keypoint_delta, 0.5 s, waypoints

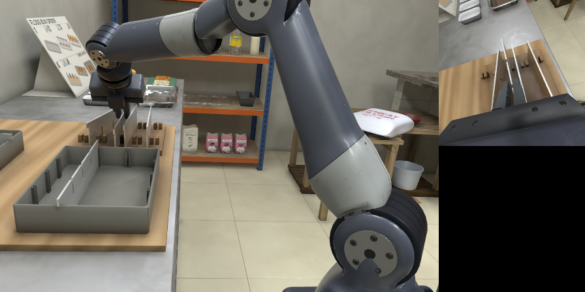R -217 246 893, -6 76 64, 100 0 9, 9. Base. Camera 329, 2 33 94, 100 -7 0

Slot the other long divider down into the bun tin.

R500504499509499502491499500 B500500500
